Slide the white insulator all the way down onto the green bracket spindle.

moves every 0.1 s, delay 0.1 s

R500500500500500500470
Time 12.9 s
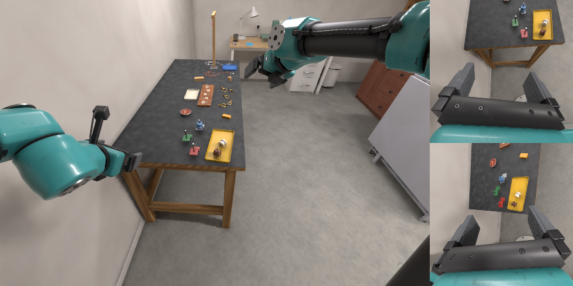C541 R541562406459568561590540515094 L440586342498561579594527482094

R499502501499502501500
R498505502496504503500
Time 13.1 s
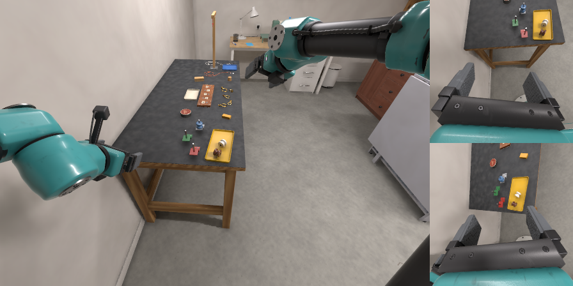C541 R541562406460568561590540515083 L440586342498561579594527482094

R495512504491511507500
R492520508486520512500
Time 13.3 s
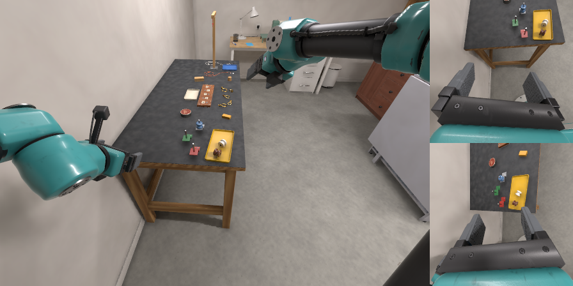C541 R540564406460570560589544509065 L440586342498561579594527482094

R489527511482525515500
R489530511481528516500
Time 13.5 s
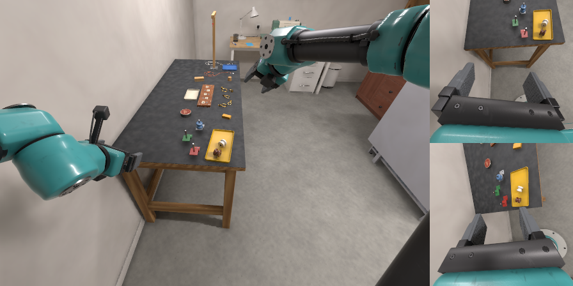C541 R537571409464574556582554481064 L440586342498561579594527482094

R488530511481531516500
R488530512481532516500
